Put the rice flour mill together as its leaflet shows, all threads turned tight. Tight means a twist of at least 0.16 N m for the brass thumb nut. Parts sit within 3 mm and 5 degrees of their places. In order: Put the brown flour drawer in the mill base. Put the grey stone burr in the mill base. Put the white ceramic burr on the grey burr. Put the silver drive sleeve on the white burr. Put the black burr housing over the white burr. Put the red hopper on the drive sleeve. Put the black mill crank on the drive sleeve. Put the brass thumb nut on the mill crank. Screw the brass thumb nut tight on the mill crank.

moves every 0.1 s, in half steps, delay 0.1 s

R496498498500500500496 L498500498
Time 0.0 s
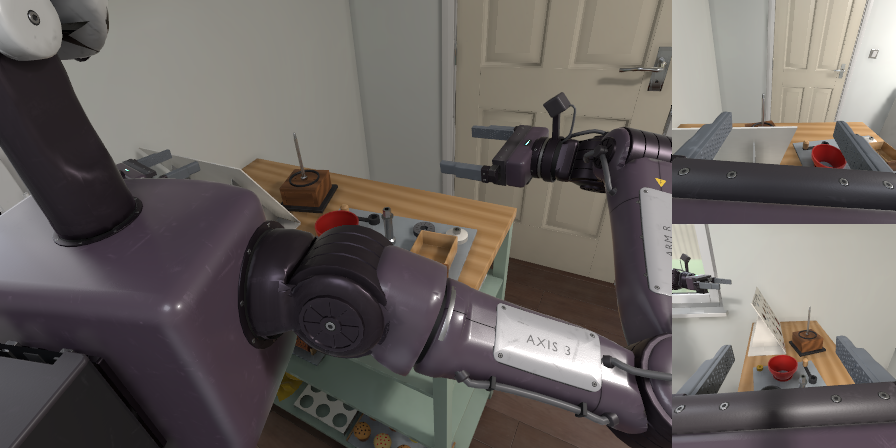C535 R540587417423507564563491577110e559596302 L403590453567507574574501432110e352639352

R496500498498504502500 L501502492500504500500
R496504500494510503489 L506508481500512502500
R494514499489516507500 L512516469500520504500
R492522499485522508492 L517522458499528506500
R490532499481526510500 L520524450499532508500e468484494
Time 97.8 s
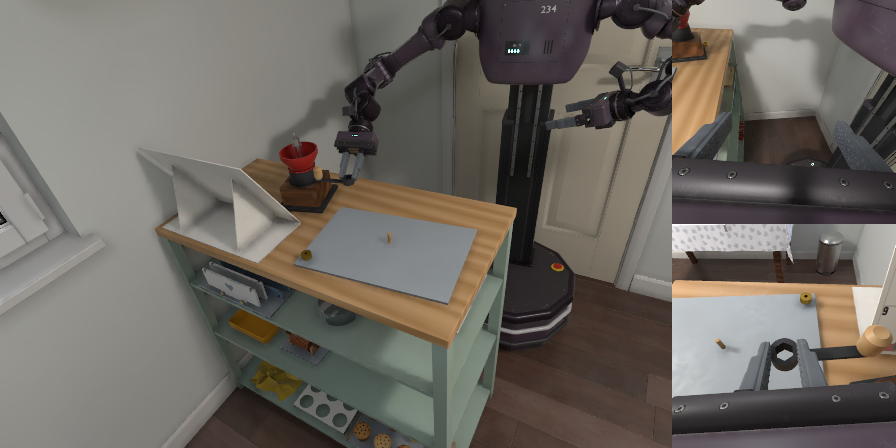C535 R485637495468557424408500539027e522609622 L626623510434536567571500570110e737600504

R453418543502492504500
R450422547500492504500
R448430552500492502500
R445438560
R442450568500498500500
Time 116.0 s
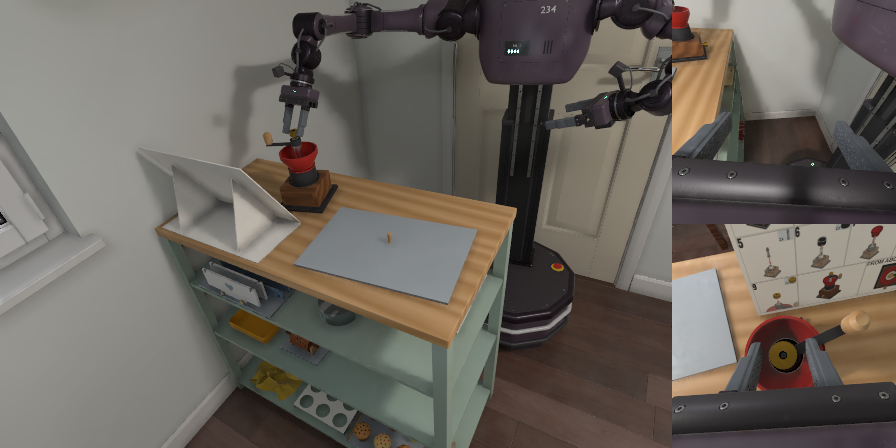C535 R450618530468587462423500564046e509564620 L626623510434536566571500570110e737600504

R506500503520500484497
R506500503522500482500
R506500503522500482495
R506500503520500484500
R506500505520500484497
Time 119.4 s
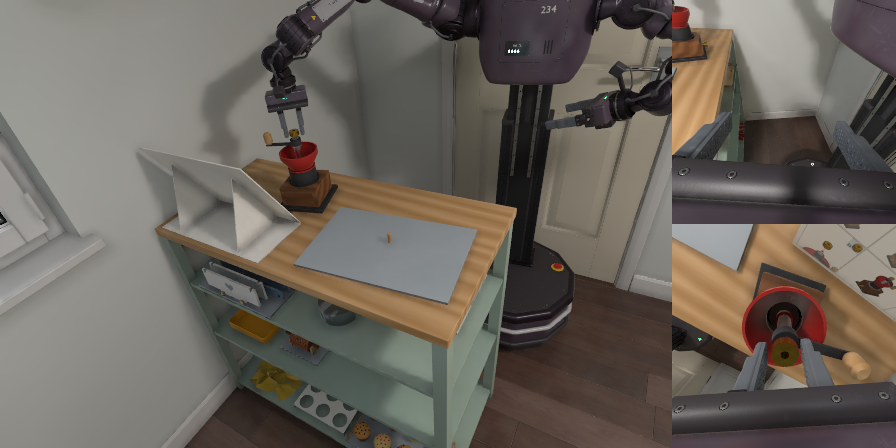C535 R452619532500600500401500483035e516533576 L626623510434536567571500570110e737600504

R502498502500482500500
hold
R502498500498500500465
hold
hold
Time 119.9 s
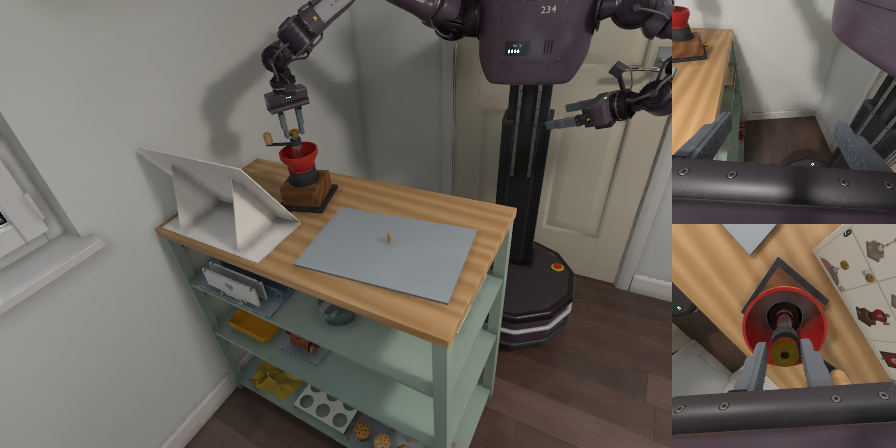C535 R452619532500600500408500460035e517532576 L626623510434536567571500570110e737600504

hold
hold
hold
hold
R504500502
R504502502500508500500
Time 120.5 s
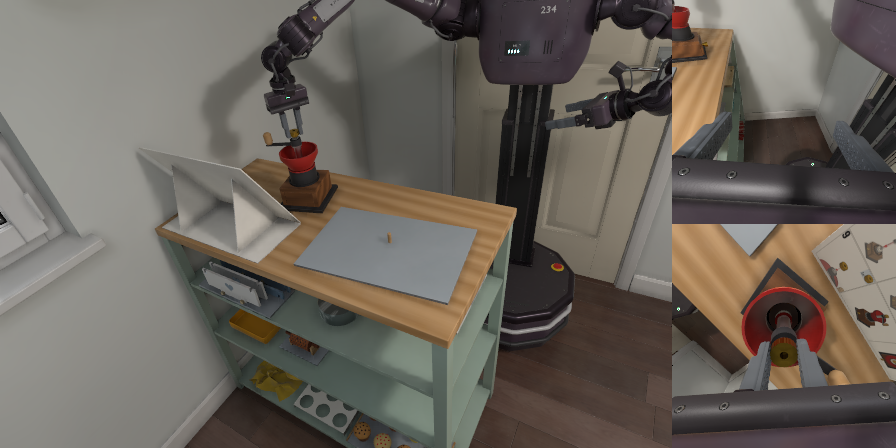C535 R452619531500600499408500460027e517532576 L626623510434536567571500570110e737600504

R504502502500544500500
R504502502500584500500e484526498
R504502502500604500500
R504502502500606500500
R504502502500606500500
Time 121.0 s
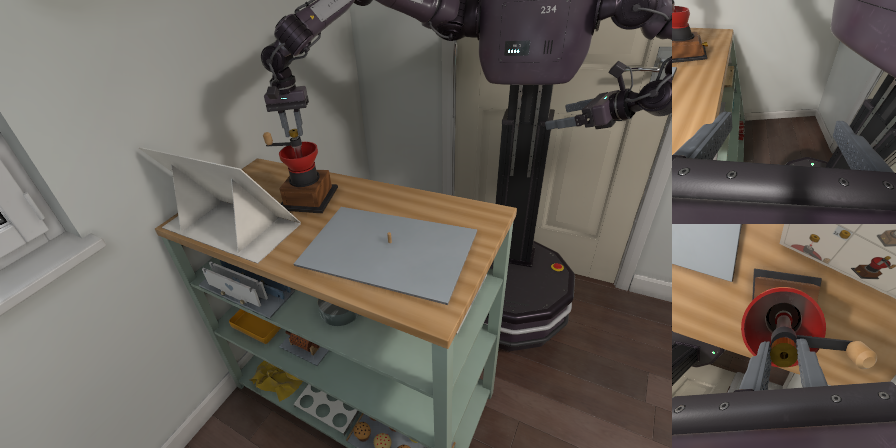C535 R452619531500600499402500521027e515535577 L626623510434536566571500570110e737600504

R504502502500608500500
R504502502500608500500
R504502502500606500500e499506492
R504502502500606500500
R504502502500608500500e501502492
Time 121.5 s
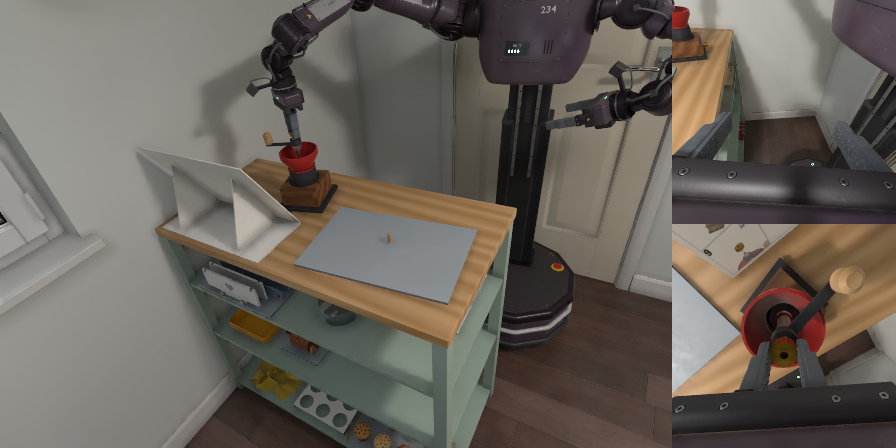C535 R451619531499600500464500593027e513538577 L626623510434536566571500570110e737600504

R504502502500608500500e501500492
R504502502500606500500e501500490
R504502502500606500500
R504502502500608500500e501504492
R504502502500608500500
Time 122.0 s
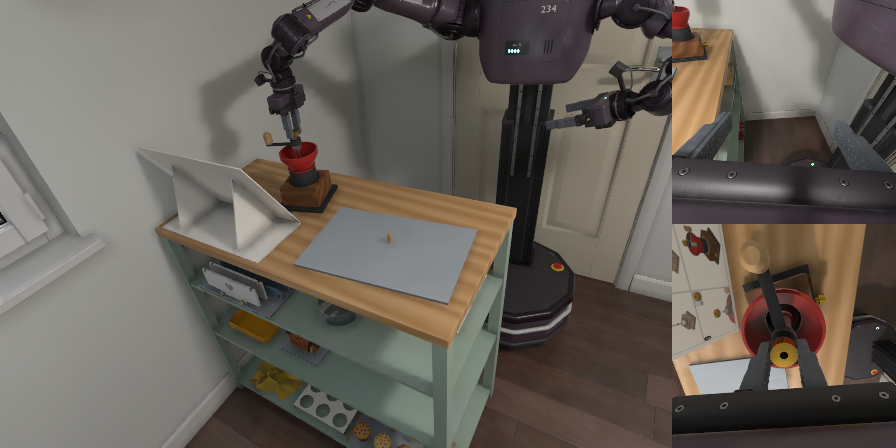C535 R452619531499600501560500580027e513539577 L626623510434536566571500570110e737600504

R504502502500606500500e503502494
R504502502498606500500
R504502502500606500500e501502494
R504502502500608500500e501502492
R504502502500608500500e501504494
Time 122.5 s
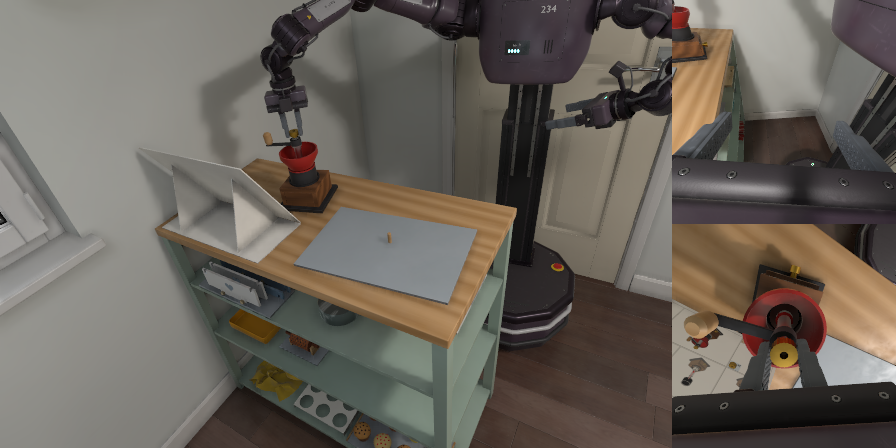C535 R452619531500600501600500493027e513539576 L626623510434536566571500570110e737600504

R504502502500606500500e501504494
R504502502500606500500e500502496
R504502502500606500500e500502496
R504502502500606500500e500502496
R504502502500608500500
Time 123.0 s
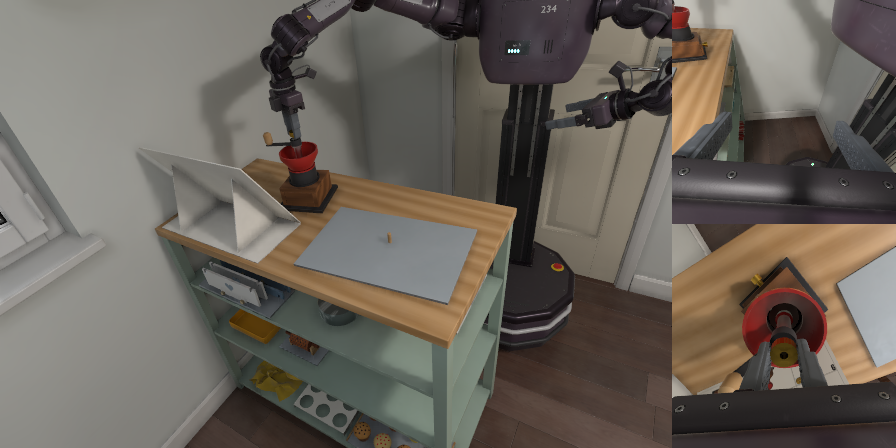C535 R452619531500600500548500412027e513538576 L626623510434536566571500570110e737600504

R504502502500600500500
R504502502500562500500
R504502502500522500500
hold
hold
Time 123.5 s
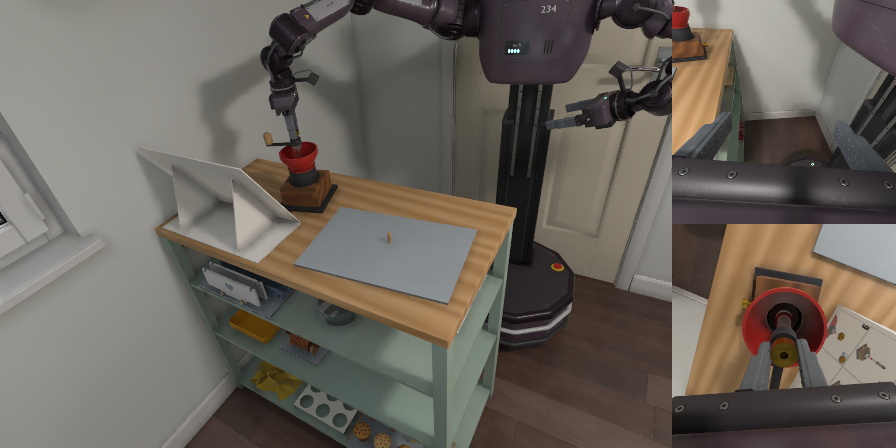C535 R452619531500600500492500400027e512540577 L626623510434536567571500570110e737600504

R504498502
hold
hold
hold
R504498502500500500510
R504498502500500500509
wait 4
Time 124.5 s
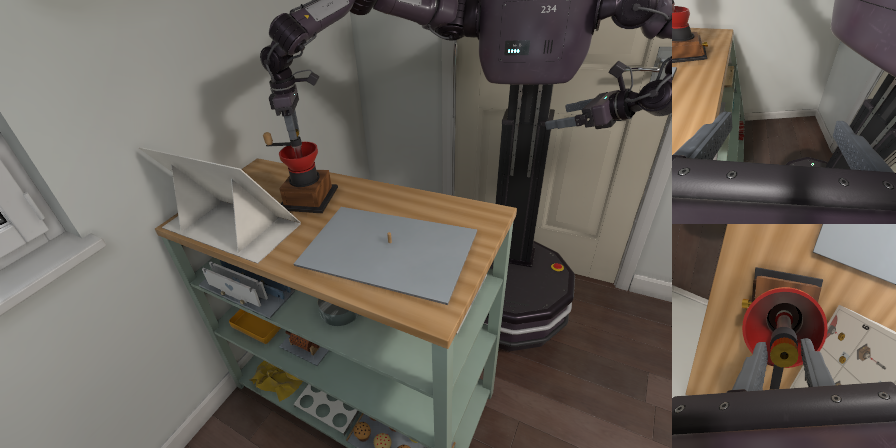C535 R452619532501600500492500400036e512540577 L626623510434536567571500570110e737600504

R502500500500484500500
R504500500500444500500e509486489
R506500503500410500500
R506498505500398500500
R504498502498398500500
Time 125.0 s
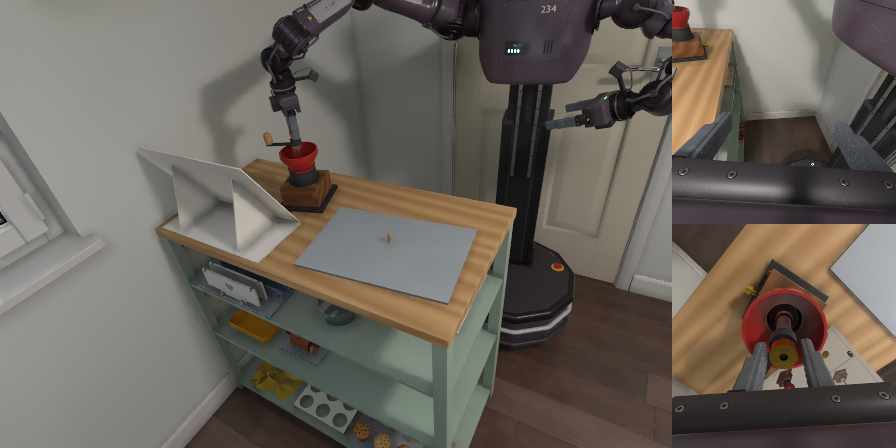C535 R452619531501600500539500408036e514538576 L626623510434536567571500570110e737600504

R502498502498396500500
R502498502500396500500
R502498502500396502500
R504498502500396502500
R504496502500396500500
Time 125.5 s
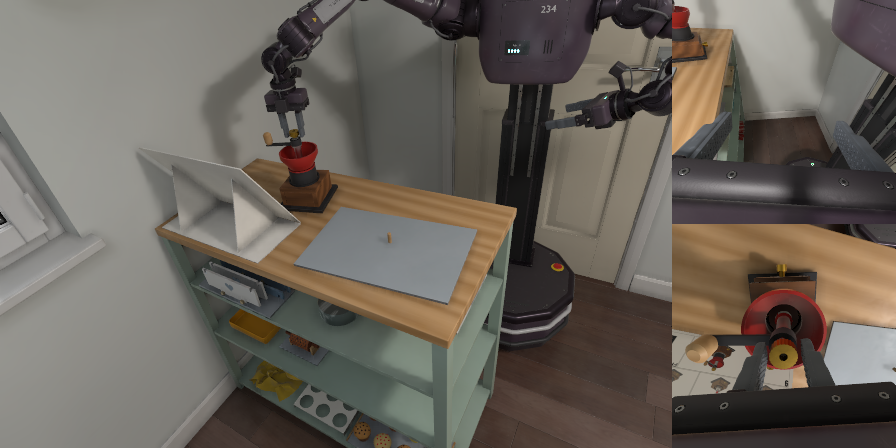C535 R452619532500600500598500482036e517532576 L626623510434536567571500570110e737600504

R502496500500396500500
R502498500500398500500
R502498502500398500500e505496493
R502498502498396502500e498502498
R502498502498396502500e498504500
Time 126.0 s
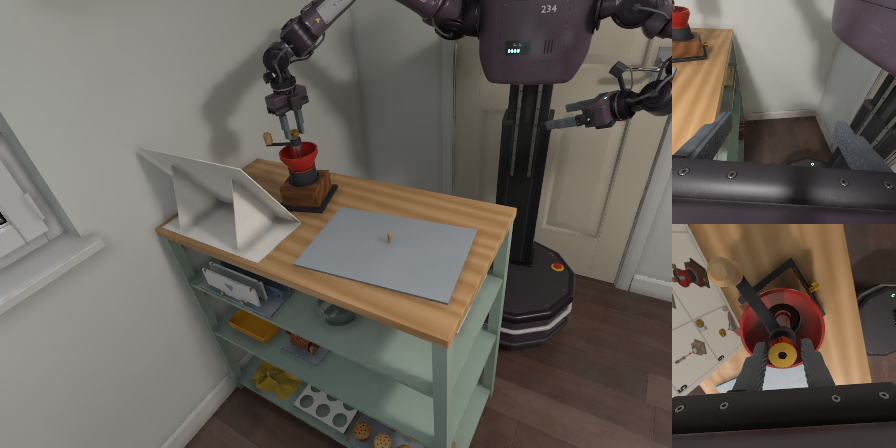C535 R452619531500600501569499572036e520528574 L626623510434536567571500570110e737600504

R502498504500396500500e498504496
R502498502500396500500e499504494
R502498500500396500500e499504494
R504498500500396500500e498504496
R504496502500396500500
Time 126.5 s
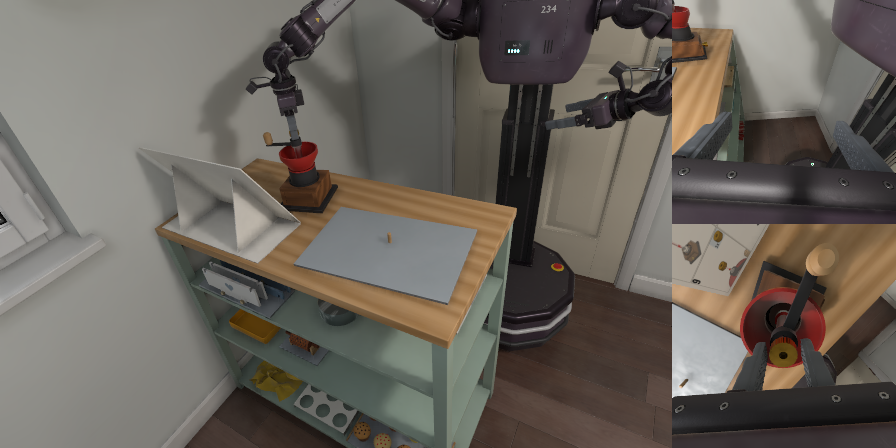C535 R452619531500600500477500597036e520528574 L626623510434536567571500570110e737600504

R502498502500396500500e501502494
R502496500500396502500e498506498
R502498502500396500500e500504498
R504498502500396500500e499502494
R504498500500396500500e498504496
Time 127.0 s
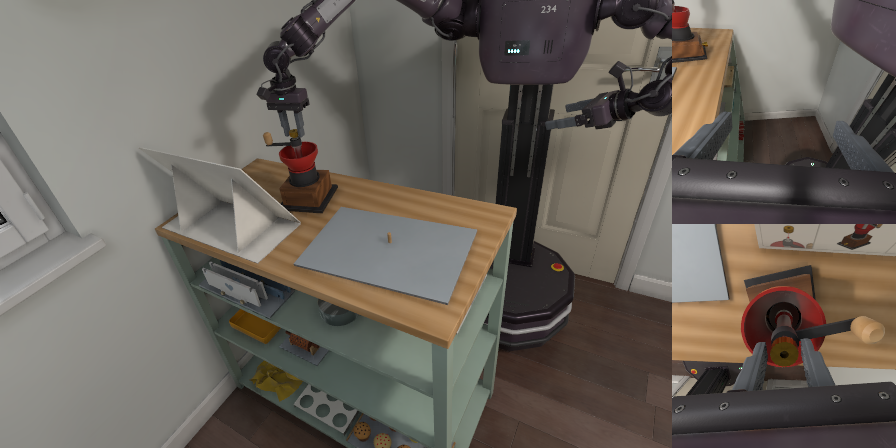C535 R452619532500600500406500534036e520528574 L626623510434536567571500570110e737600504

R504498502500396500500
R502498502500412500500e503502492
R502496502500454500500
R502498502500488500500
hold
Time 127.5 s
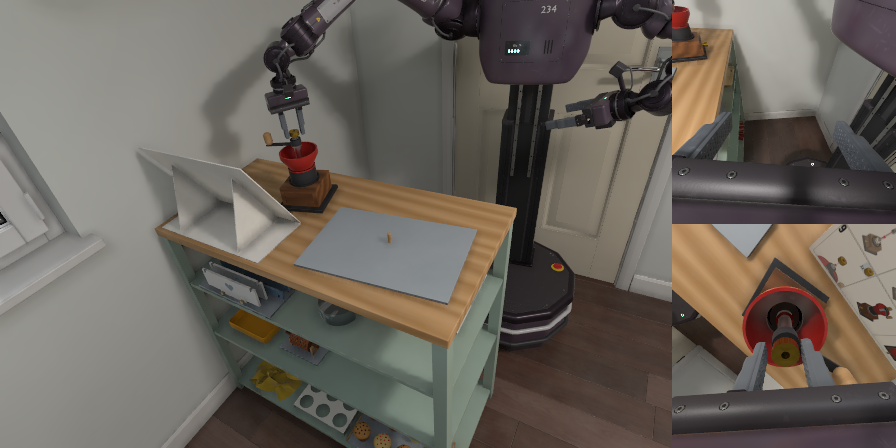C535 R452619532500600500406500466036e521527574 L626623510434536567571500570110e737600504

R502498502500500500464
hold
hold
R504498500
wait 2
R506498501498518500500
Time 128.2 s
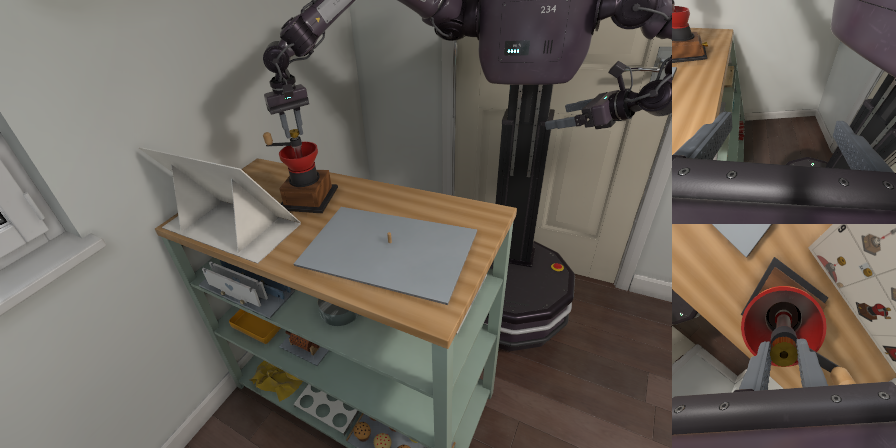C535 R451619532500600500406500465027e521527574 L626623510434536567571500570110e737600504

R504498500498558500500
R504498500500592500500
R504498502500604500500
R504498500500606500500
R504498500500606500500
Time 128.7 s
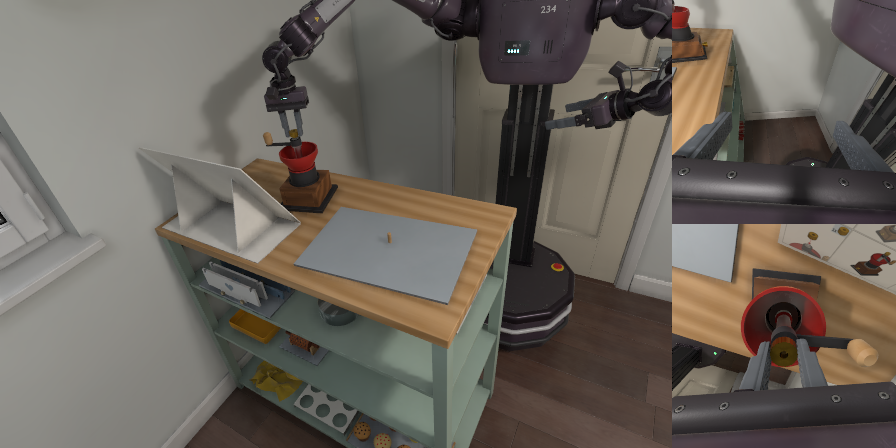C535 R452619532500600500403500523027e519530575 L626623510434536566571500570110e737600504

R504498500498604500500
R504498502500604500500
R504498502500606500500
R504498502500606500500e486528500
R504498502500604500500
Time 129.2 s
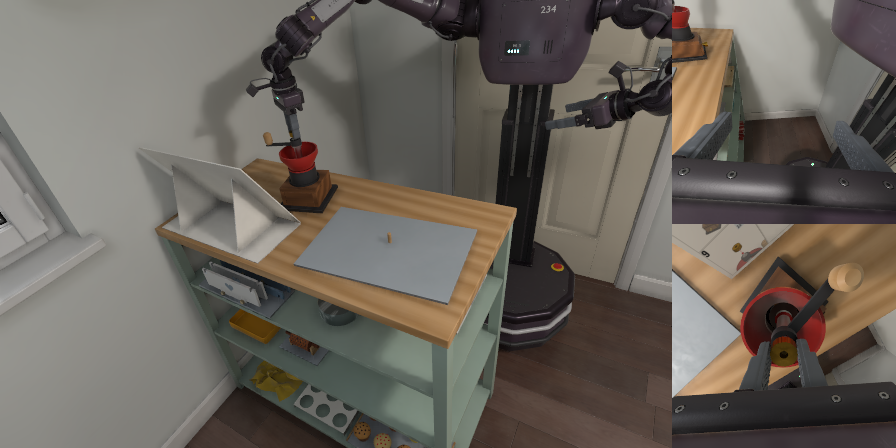C535 R452619531500600500468500595027e515535577 L626623510434536566571500570110e737600504

R504498502500606500500
R504498502500606500500e497510492
R504498502500604500500e501502488
R504498502500604500500e501502490
R504498502500606500500e501502492
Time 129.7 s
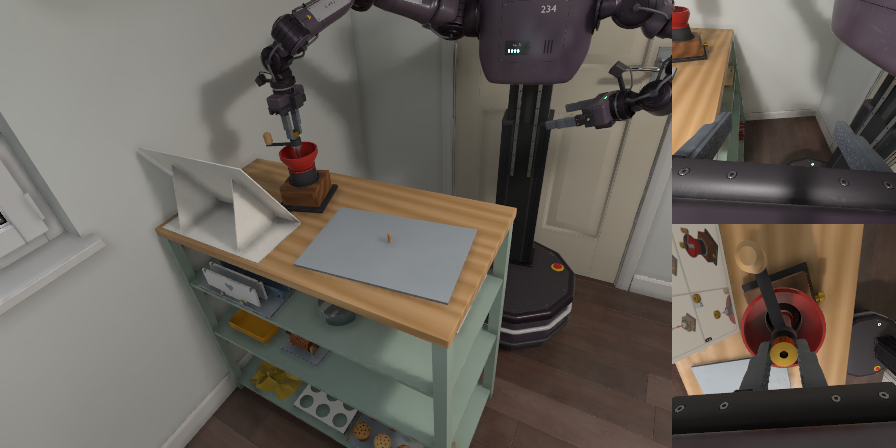C535 R452619531500600500562500579027e513538577 L626623510434536566571500570110e737600504

R504498504500606500500e501502490
R504498504500606500500e501502490
R504498504500606500500
R506498505500606500500e499504492
R506498505500606500500e501500490
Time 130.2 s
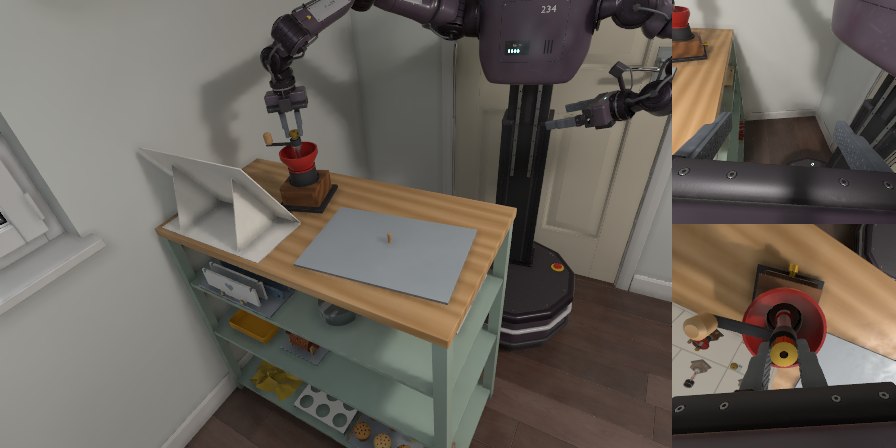C535 R452619531500600500599500490027e513539577 L626623510434536567571500570110e737600504

R506498505500604500500e501500488
R506498505500606500500e499502488
R506498503500606500500e499504490
R506498503500606500500
R506498503500606500500e499508492
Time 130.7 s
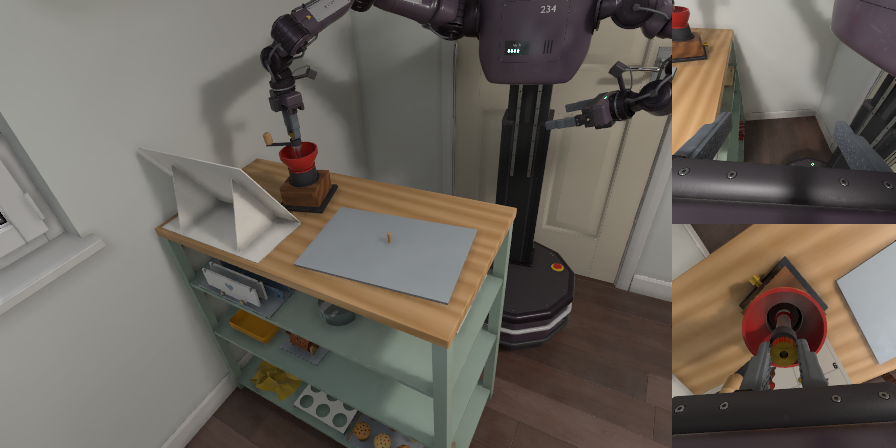C535 R451619531500600500545500411027e513538577 L626623510434536567571500570110e737600505

R506498503500588500500
R506498503500548500500
hold
hold
R506498503500498500510
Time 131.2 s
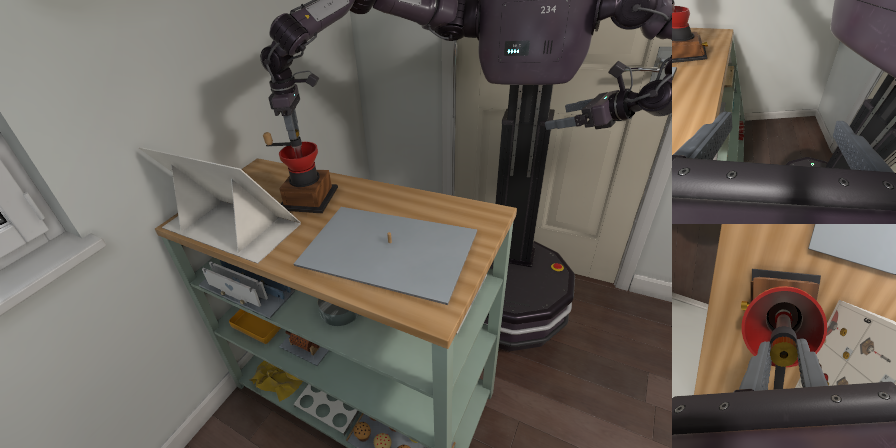C535 R451619531500600500485500401027e512540578 L626623510434536567571500570110e737600504

R506498503500498498509
hold
hold
hold
hold
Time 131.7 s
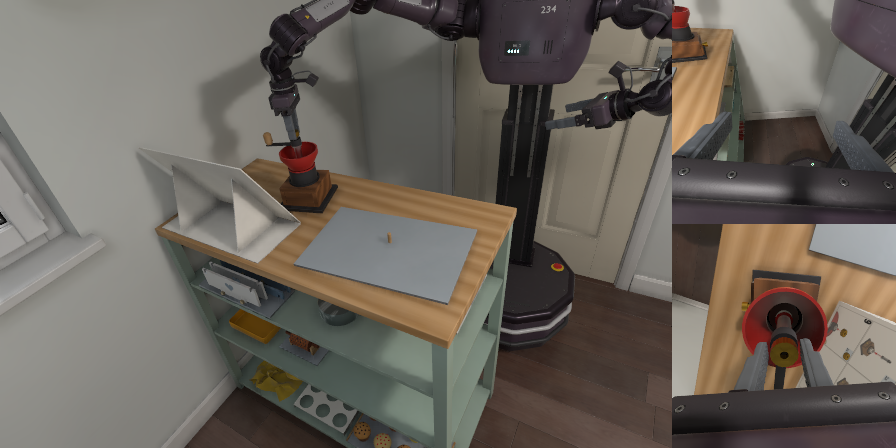C535 R452619532501600500485500401036e512540577 L626623510434536567571500570110e737600504

R504498500500496502500
R502500500500464502500
R502498502500422500500
R504496502500398500500
R504496502500394500500
